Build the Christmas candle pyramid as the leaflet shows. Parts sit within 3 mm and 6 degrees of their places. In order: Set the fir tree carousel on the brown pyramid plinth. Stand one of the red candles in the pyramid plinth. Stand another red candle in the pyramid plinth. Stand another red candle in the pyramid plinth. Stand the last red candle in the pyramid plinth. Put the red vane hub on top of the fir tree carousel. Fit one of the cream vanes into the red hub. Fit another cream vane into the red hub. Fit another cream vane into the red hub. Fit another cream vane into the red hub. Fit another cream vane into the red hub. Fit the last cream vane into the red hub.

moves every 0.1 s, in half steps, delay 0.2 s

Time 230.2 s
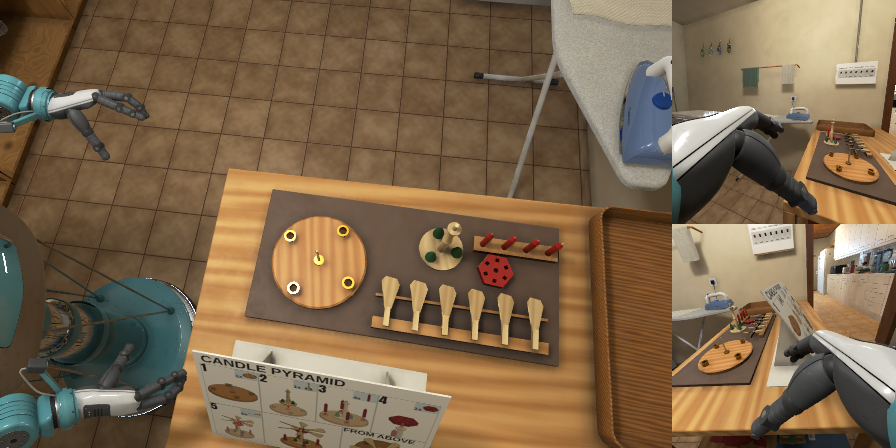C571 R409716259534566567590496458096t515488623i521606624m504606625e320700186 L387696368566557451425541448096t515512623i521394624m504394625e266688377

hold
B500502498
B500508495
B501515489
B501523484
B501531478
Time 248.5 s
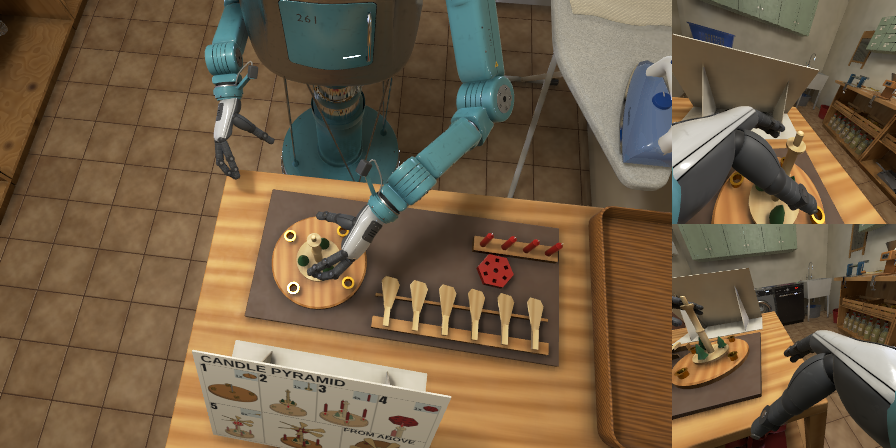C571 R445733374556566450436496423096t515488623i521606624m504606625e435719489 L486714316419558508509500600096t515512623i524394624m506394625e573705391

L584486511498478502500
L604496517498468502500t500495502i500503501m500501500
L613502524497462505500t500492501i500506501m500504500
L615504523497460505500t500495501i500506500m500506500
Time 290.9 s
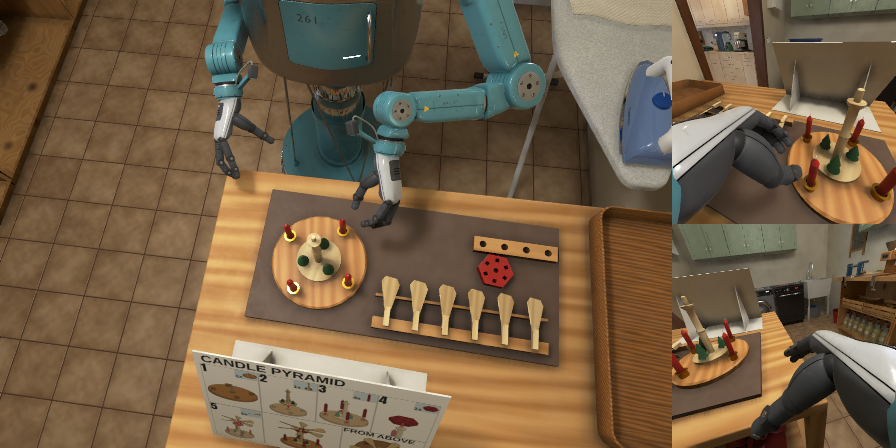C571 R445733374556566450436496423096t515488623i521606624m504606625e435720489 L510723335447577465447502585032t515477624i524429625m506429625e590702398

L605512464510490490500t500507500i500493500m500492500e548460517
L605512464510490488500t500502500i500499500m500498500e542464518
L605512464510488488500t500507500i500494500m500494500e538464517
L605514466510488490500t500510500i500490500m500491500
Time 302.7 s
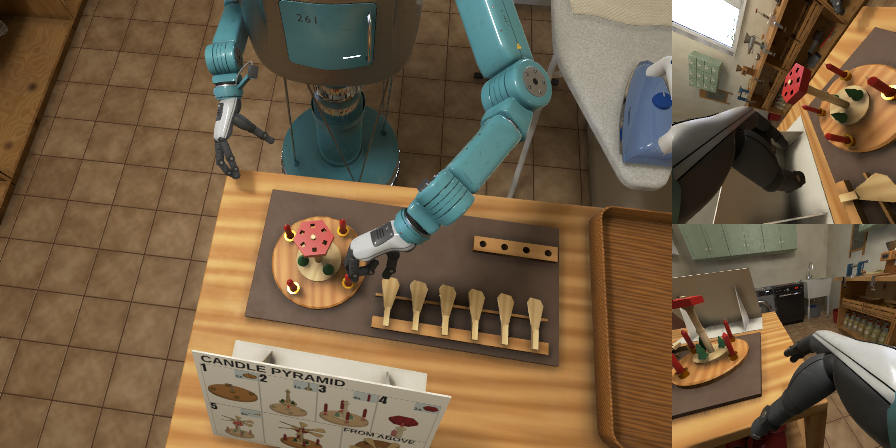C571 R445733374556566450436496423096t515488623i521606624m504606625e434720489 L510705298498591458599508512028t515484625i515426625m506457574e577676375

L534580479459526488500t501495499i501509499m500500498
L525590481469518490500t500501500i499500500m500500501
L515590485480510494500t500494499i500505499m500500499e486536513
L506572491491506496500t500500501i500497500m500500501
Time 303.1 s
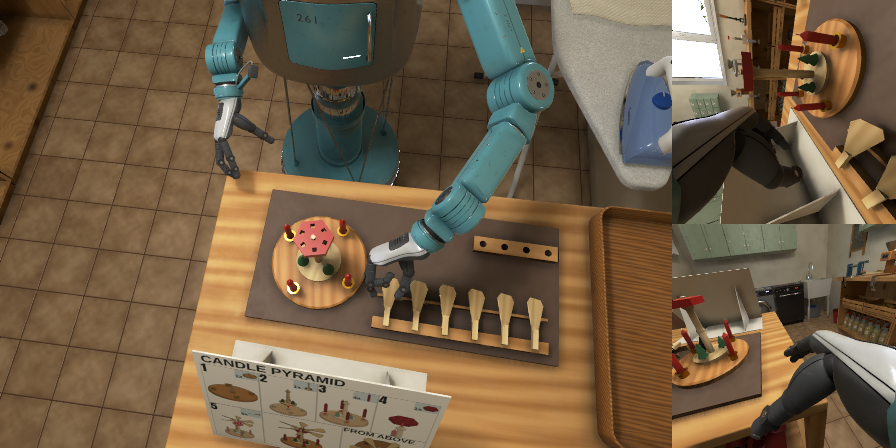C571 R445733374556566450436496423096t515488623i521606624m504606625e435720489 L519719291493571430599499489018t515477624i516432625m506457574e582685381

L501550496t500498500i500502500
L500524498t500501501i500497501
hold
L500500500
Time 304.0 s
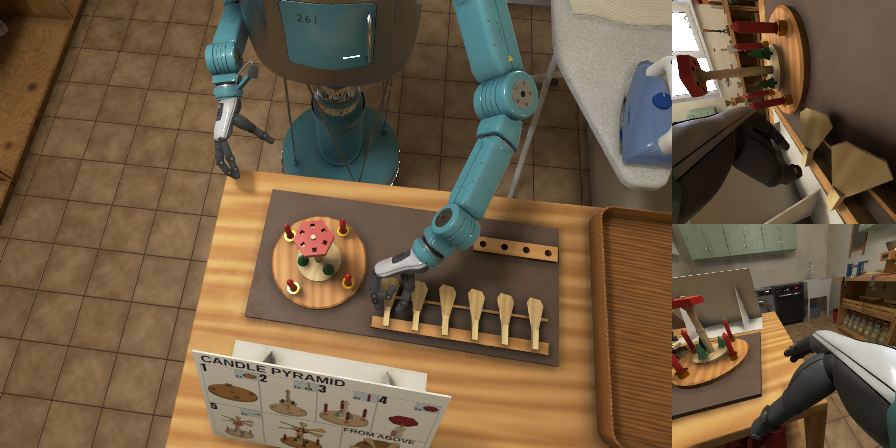C571 R445733374556566450436496423096t515488623i521606624m504606625e435720489 L521736288491564424599494484016t515475625i516432626m506457574e578692383

L498530490t500496500
L499520494t500494500i500505500
L500510498t500496500i500503501
L502504500t500495500i500503501
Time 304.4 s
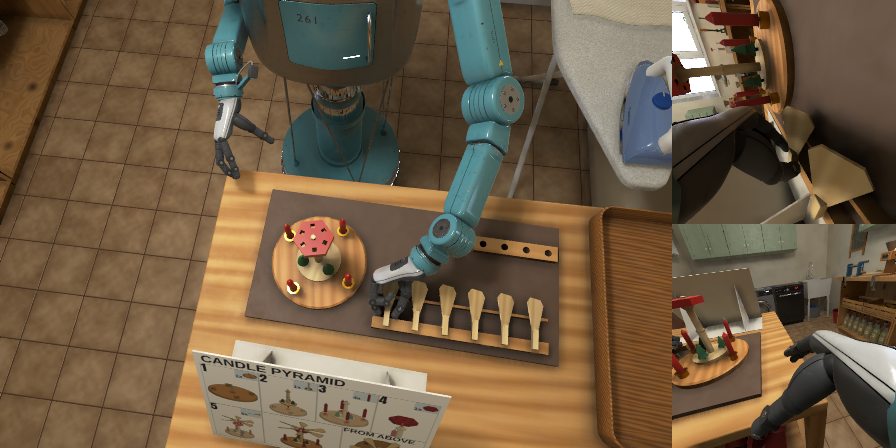C571 R445733374556566450436496423096t515488623i521606624m504606625e435720489 L521743286491564424599495484009t515470625i516435625m506457574e573694382

Lt500499500i500505500
L502504498i501507500
Li501508499
L502504498500498498500i501508499
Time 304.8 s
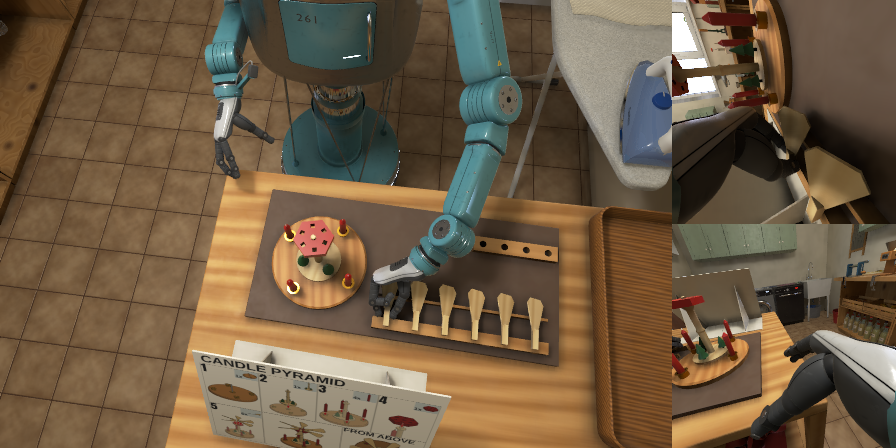C571 R445733375556566450436496423096t515488623i521606624m504606625e435720489 L520743286491564424599495484005t515467625i516437626m506457574e572695382

Li501507499
Lt500494498i500505498
Lt501488497i501508497m500500498
Lt501483495i502512495m500500497
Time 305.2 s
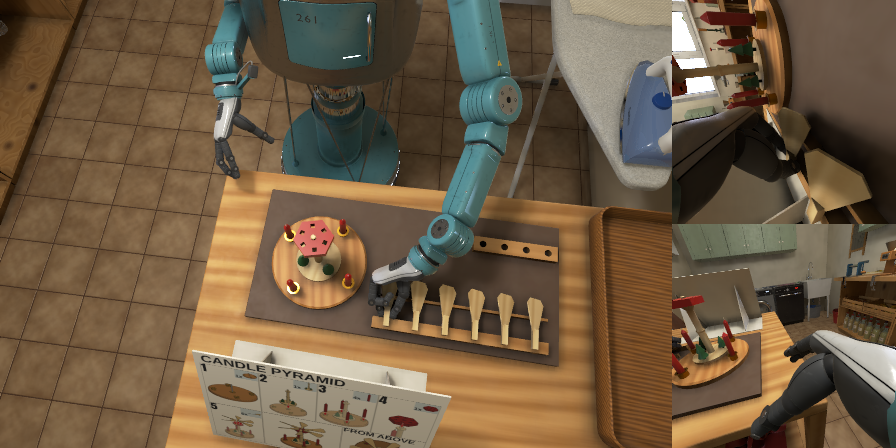C571 R445733375556566450436496423096t515488623i521606624m504606625e435720489 L520744287491564423599494484003t515469625i516444626m506457574e572695382

Li503513495
L504498497i503514495m500500497
L502482498i502514495m500500497
L502464498m500500497
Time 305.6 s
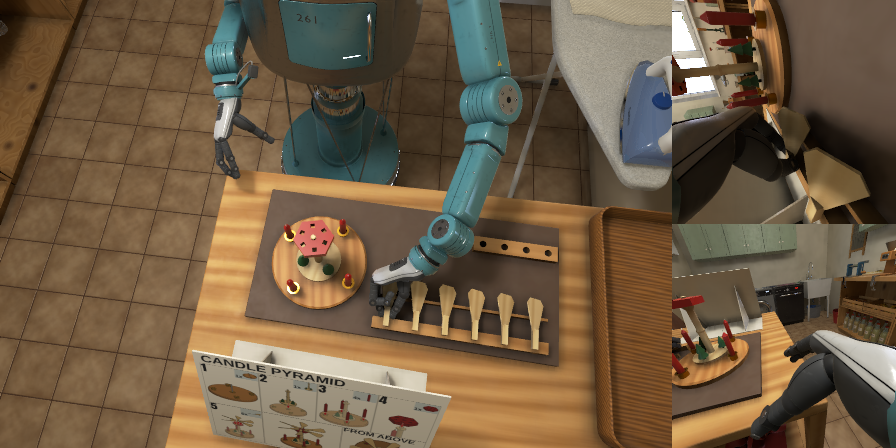C571 R445733375556566450436496423096t515488623i521606624m504606625e435720489 L520744286492564423599494484000t515466625i517444626m506457571e572695382

L498450502
L496446511t502489496i502512495m500500497
L488442531500496502500t502493498i501508497m500500497
L482436551500494502500t502494498i501507498m500500497
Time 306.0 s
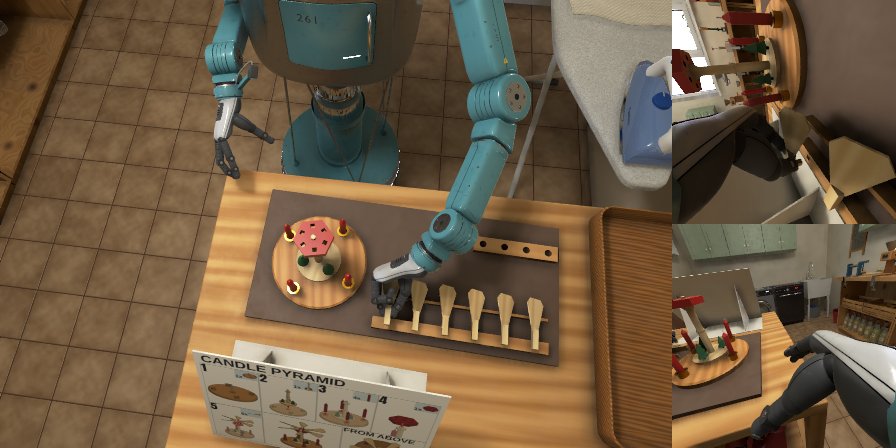C571 R445733374556566450436496423096t515488623i521606624m504606625e435720489 L521737286492564423599494485000t514465625i516444626m506457568e575693382

L475428568502492502500m500499498
L473422577503490504500t501492498i501508498
L470420580501490504500t501490497i501510496m500499498
L470420582501492504500t502489497i502511496
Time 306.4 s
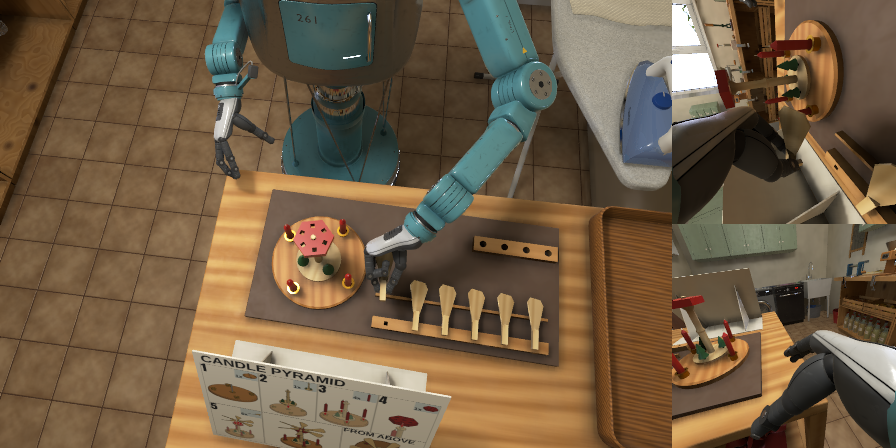C571 R445733374556566450436496423096t515488623i521606624m504606625e434720489 L517721298496564423599495490002t515466624i516444626m506456565e586689385

L468420580503490504500t502487496i502512495
L465422579503490504500t502486496i502513495
L449426572503490504500t502485495
L431436561503490504500m500500499
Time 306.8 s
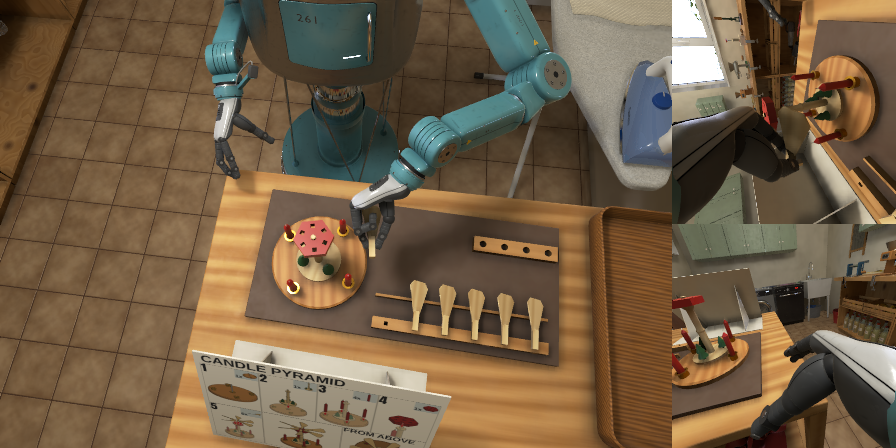C571 R445733374556566450436496423096t515488623i521606624m504606625e434720489 L510704316500564424600497497001t515466624i516444626m506455563e593687388

L410454537500488502500t502488496i502511496
L397472517500490502500t501492498i501507498
L409494506500492502500t501493498i501506498m500500501
L433510504500494502500
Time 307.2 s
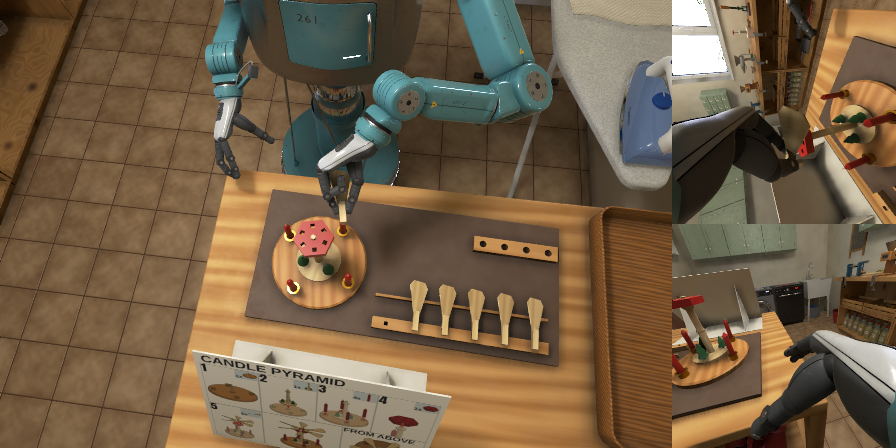C571 R445733374556566450436496423096t515488623i521606624m504606625e435720489 L494692327505565424600499505001t515466624i516444626m506455563e582686381

L464524501i501507498m500500502
L485528499
L498520500
hold
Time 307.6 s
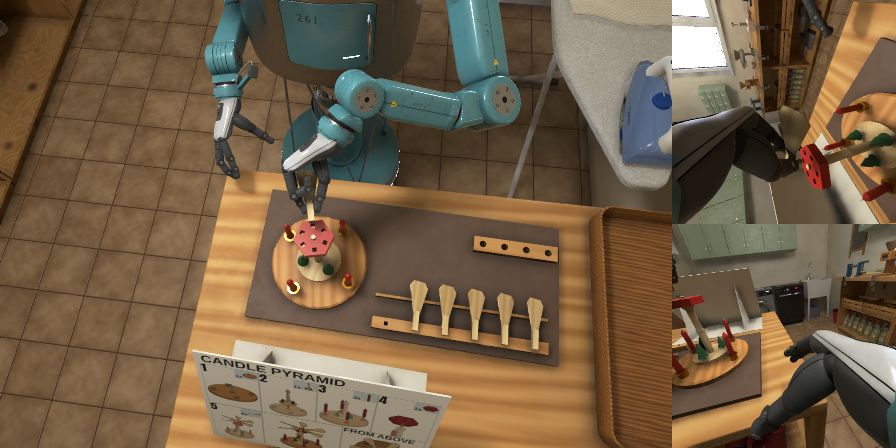C571 R445733374556566450436496423096t515488623i521606624m504606625e435720489 L483694327507565425600500509002t515466624i516444626m506455564e568688377

hold
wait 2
L503504495509506502500
L505508493513512505500
L503508495509510506500
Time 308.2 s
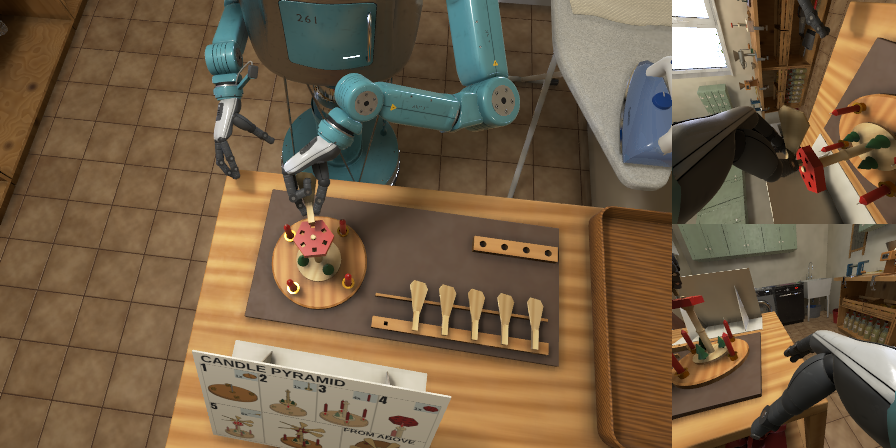C571 R445733374556566450436496423096t515488623i521606624m504606625e435720489 L482696328507565425600500509002t515466624i516443626m506455565e568689378

L502508500505504503500
L500510500
L500512500
L500516500
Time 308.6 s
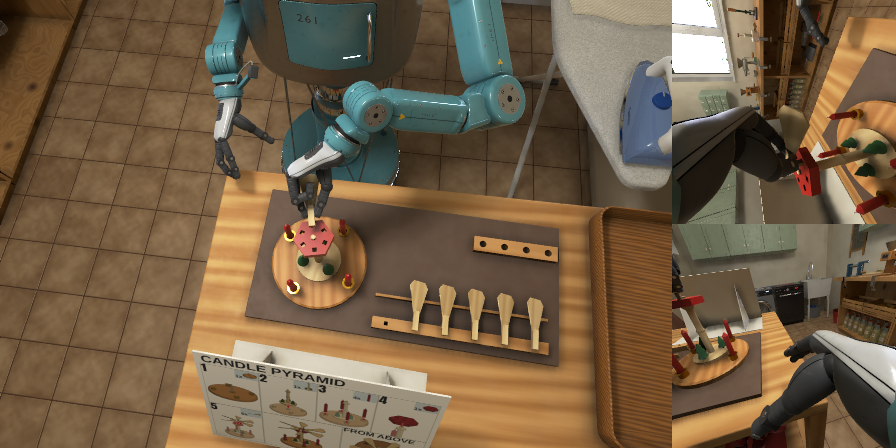C571 R445733374556566450436496423096t515488623i521606624m504606625e435720489 L483698327500571429600503503002t515466624i516443626m506455565e570689378

L500516500
L500512500
hold
hold
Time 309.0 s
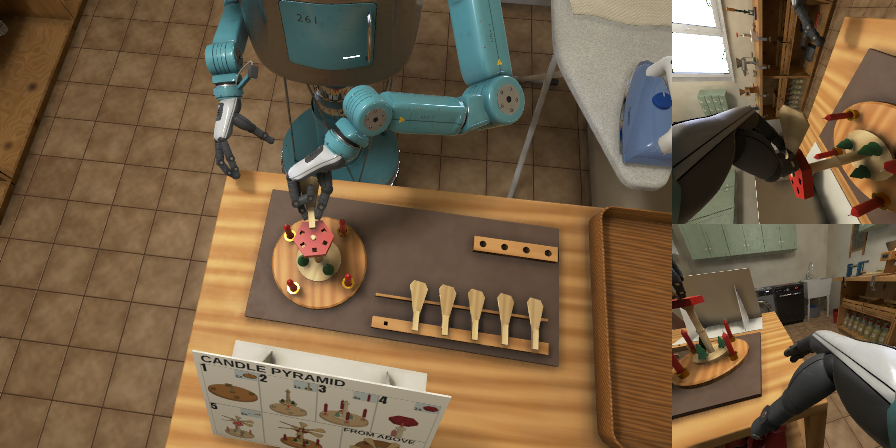C571 R445733374556566450436496423096t515488623i521606624m504606625e435720489 L483701327500571429600503503002t515466624i516443626m506455565e571690379

hold
hold
L510500500500520500500
L518500500500538500500
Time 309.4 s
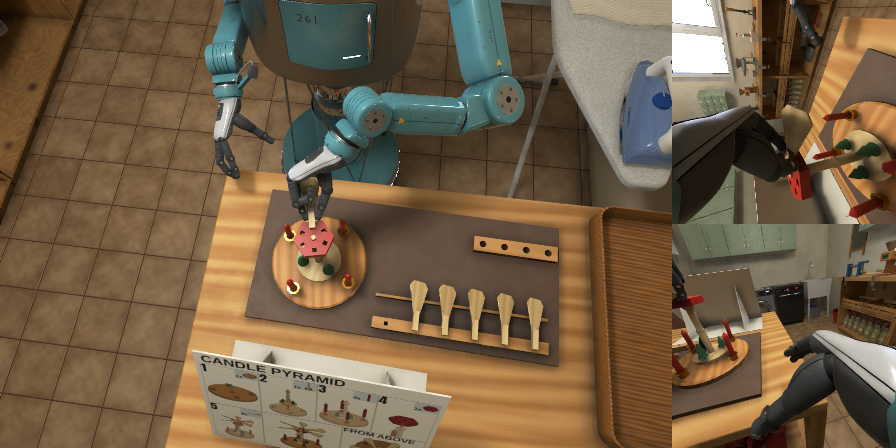C571 R445733374556566450436496423096t515488623i521606624m504606625e435720489 L483702327500571429600503503002t515466624i516443626m506455565e571691379

L524500497500546500500i502509497
L524500495500548500500t501492498i502510497
L523500493500550500500t501490498i502511496m500500499
L525500491500550500500t501489497i502512495
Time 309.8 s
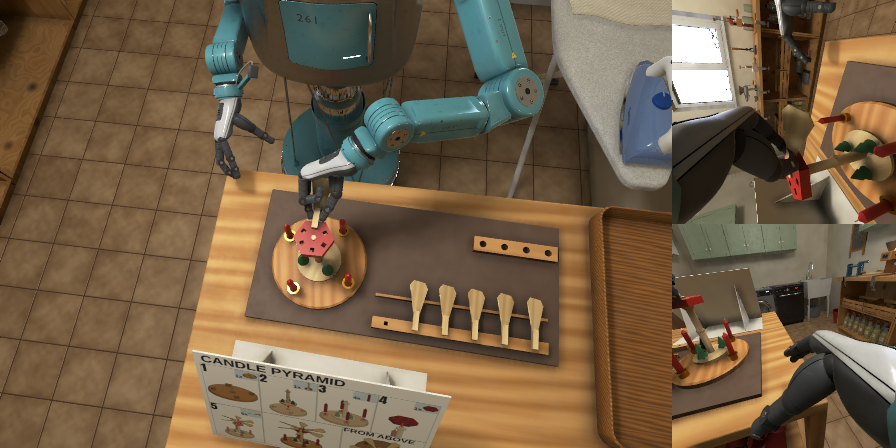C571 R445733374556566450436496423096t515488623i521606624m504606625e435720489 L486702327481571432597502476002t515466624i516444626m506455565e578687380

L522500489500548500500t501487496i502513495m500500498
L520500488500550500500t502486496i502514495
L518500486500550500500t502486495
L516500487500548500500
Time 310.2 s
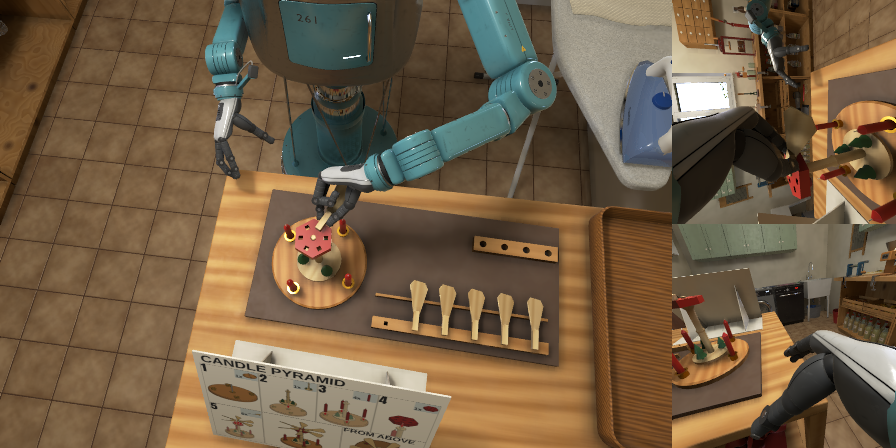C571 R445733374556566450436496423096t515488623i521606624m504606625e435720489 L489702325461571441585502447001t515466625i517444625m506455564e583683380

L513500485500544500500
L511500485500538500500t502490497i501510496
L507500493500524500500t501494499i500507498
L502500498m500500501
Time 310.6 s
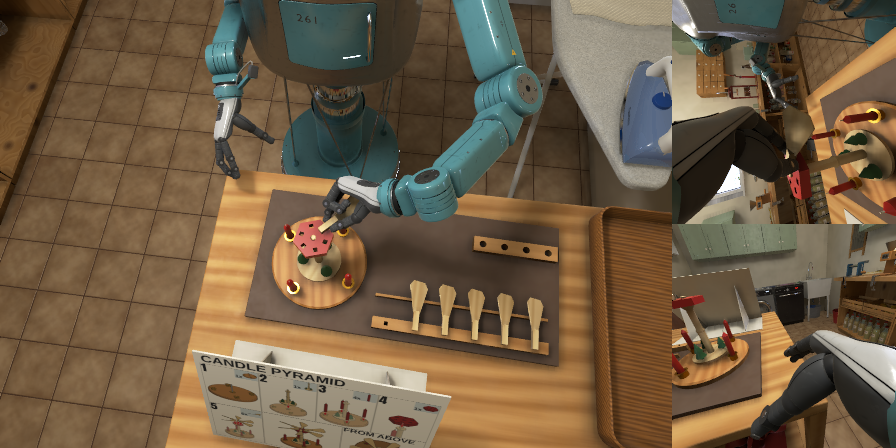C571 R445733374556566450436496423096t515488623i521606624m504606625e435720489 L493702323441570461558503419001t515466624i517444626m506455563e575680376

Li501507498m500500502
hold
Lt501494498i501505498
Lt500498499i500502499m500500499
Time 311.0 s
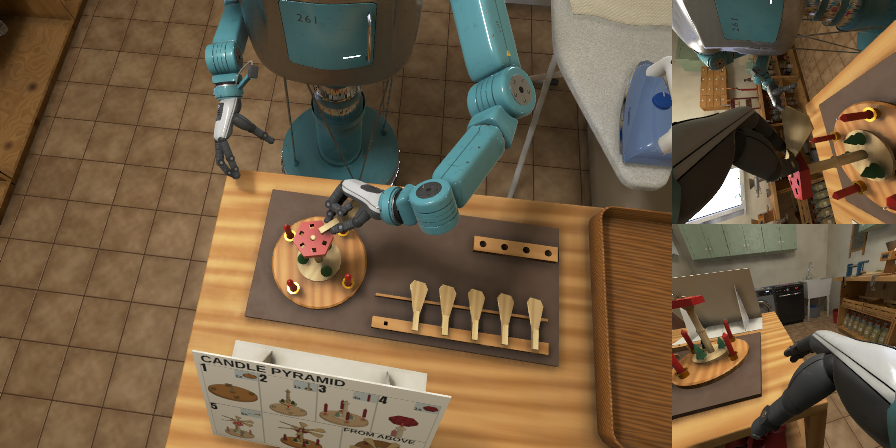C571 R445733374556566450436496423096t515488623i521606624m504606625e435720489 L493702322438570465552503415002t515467625i516444626m506455564e571679374

L500502500t500501500i500499500
Li500499500
Lt500502500i500498500
Lt500503500i499497500
